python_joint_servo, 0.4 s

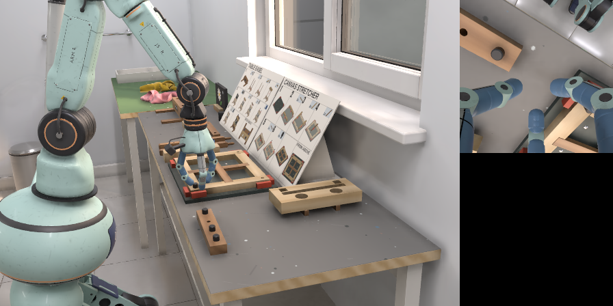R joints 15 1 137 7 33 -111, 281 -72 92, 1 2 -100, -1 100 2, 34, tips 0 -25 146, 22 13 146, -22 12 146. Torso joints 190. Base. Camera 74 -1296 585, 22 92 -32, 97 -25 -5
arm.servo_j([0.254, 0.014, 2.383, 0.124, 0.569, -1.936])
arm.gripper.move(0.034)
arm.move_thumb(0.000, -0.025, 0.146)
arm.move_index(0.022, 0.013, 0.146)
arm.move_middle(-0.022, 0.012, 0.146)
torso.move(0.190)
base.move(0.000, 0.000, 0.000)

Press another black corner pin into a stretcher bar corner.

arm.servo_j([0.415, 0.112, 2.351, 0.172, 0.516, -2.140])
